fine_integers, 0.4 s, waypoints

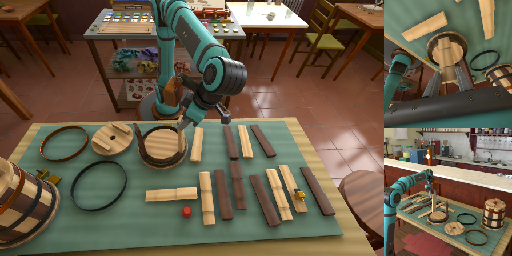R 624 342 213, 1 -47 -88, 100 2 0, 36. Base. Camera 1002 485 661, -62 -18 -76, -32 95 3
62425,34207,21333,19272,19649,-4798,3593,0,0,0

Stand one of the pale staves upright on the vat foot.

62434,34186,19983,19268,19636,-4810,0,1,10,-1
